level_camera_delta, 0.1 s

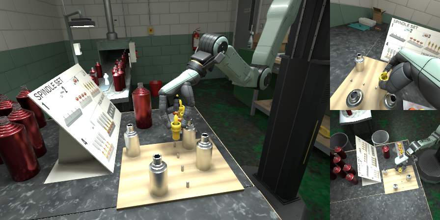R 21 265 491, 0 94 -35, -100 -2 -3, 12, tips 19 34 148, 21 77 150, 8 53 77, -13 50 69. Base. Camera 391, -2 41 91, 100 4 0

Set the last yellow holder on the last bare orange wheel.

R490468535498500503488t503523493i504478493m500501499r500500500 B500500500
